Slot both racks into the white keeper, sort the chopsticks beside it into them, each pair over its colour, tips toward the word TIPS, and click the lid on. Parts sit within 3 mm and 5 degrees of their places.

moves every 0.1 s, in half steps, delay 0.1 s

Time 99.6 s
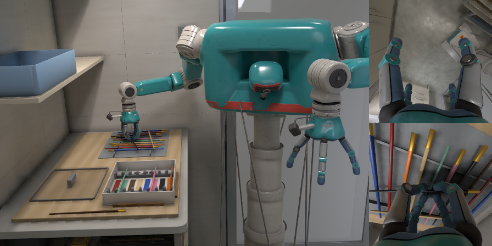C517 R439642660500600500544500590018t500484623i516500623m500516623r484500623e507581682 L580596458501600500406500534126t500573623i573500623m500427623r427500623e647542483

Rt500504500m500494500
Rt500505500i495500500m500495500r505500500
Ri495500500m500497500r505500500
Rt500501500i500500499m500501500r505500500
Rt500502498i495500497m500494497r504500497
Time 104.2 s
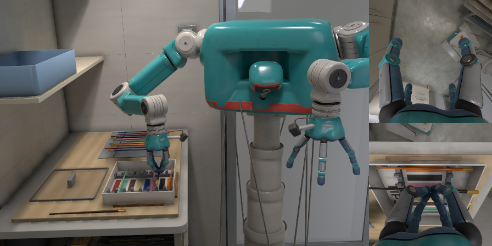C517 R476632548500600501428501430004t500491622i510500623m500509622r492500622e444586612 L580596458501600500406500534126t500573623i573500623m500427623r427500623e647542483

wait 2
R501502498502498501500
R499508497506498501500
R499518497
R501528498
R502534501
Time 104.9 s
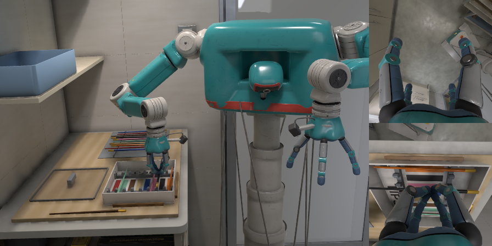C517 R475635547500600504429503430004t500491622i510500623m500509622r492500622e444586610 L580596458501600500406500534126t500573623i573500623m500427623r427500623e647542483

R501532503e513516506
R501522503
R500512500i488500493
R500504500t500504497i491500495m500492495r507500495
Rt500498500i498500499m500500499r500500499
